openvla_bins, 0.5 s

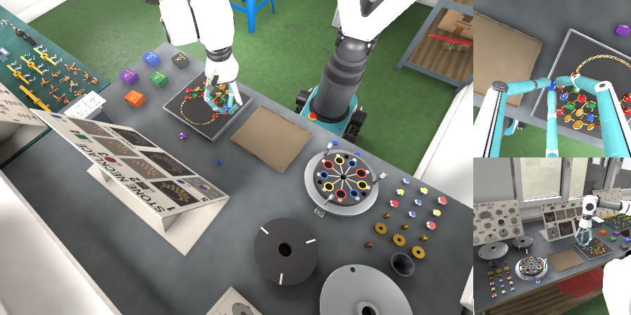R -26 -148 754, 7 47 88, -70 -60 38, 12, tips 0 -9 199, 10 6 199, -13 7 199. Base. Camera 668, -7 -46 -88

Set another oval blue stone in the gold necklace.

124 77 168 127 124 119 0 128 128 128 128 128 128 128 128 128 128 128 128
